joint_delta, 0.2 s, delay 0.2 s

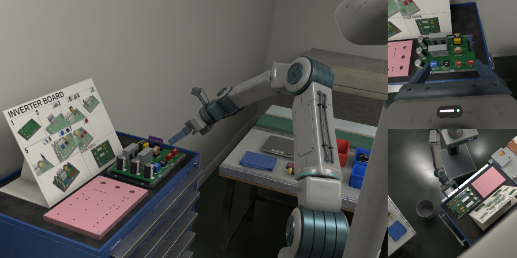R joints 51 41 30 88 32 29 103, 696 -236 119, 66 24 -71, 35 -94 0, 110. Torso joints 601. Camera -254 813 723, 60 -71 -38, -73 -67 9

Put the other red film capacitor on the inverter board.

done
